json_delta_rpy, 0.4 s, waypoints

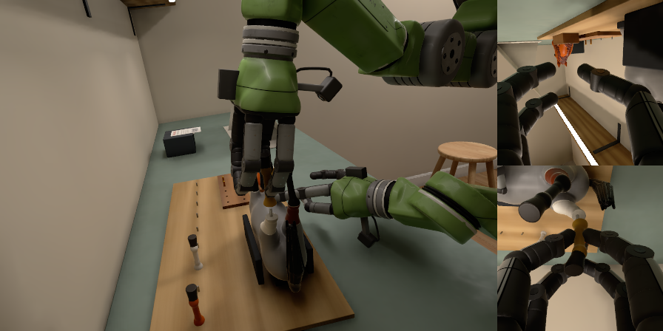R 640 -57 196, 21 -1 -98, 8 100 0, 4, tips 18 -11 146, 18 10 147, -18 5 145, -18 -5 145. L 492 -208 79, 35 -91 -22, 94 34 8, 21, tips 18 4 145, 18 -33 147, -18 -33 146, -18 107 125. Base. Camera 733 260 359, -24 -89 -38, -94 31 -12

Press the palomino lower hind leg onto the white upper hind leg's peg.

{"right": {"position": {"x": 1.2, "y": -1.5, "z": -1.7}, "rotation": {"roll": 0.0, "pitch": 0.1, "yaw": 0.0}, "grip": 0.00, "thumb": {"thumb_x": 0.0, "thumb_y": 15.8, "thumb_z": -7.2}, "index": {"index_x": 0.0, "index_y": -23.8, "index_z": -12.3}, "middle": {"middle_x": 0.0, "middle_y": -18.9, "middle_z": -10.6}, "ring": {"ring_x": 0.0, "ring_y": 18.5, "ring_z": -10.6}}, "left": {"position": {"x": -1.5, "y": 1.4, "z": -12.7}, "rotation": {"roll": -1.3, "pitch": 4.1, "yaw": 0.5}, "thumb": {"thumb_x": 0.0, "thumb_y": 0.5, "thumb_z": 0.2}, "index": {"index_x": 0.0, "index_y": -0.1, "index_z": -0.1}, "middle": {"middle_x": 0.0, "middle_y": -0.3, "middle_z": 0.2}, "ring": {"ring_x": 0.0, "ring_y": -1.1, "ring_z": 1.1}}, "base": {"forward": 0.1, "left": 0.2, "turn_left": 0.0}}
